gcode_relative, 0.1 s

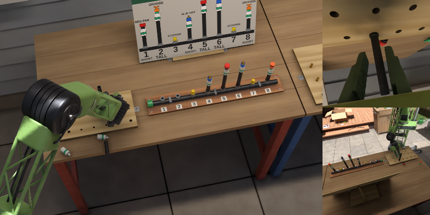R 951 -28 63, 49 50 -71, -72 70 0, 30. Base. Camera 92 -615 1736, 47 18 -87, 33 -94 -1

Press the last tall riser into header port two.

G91 G1 X4.3 Y4.9 Z-7.3 A0.0 B0.0 C0.0 S25.6
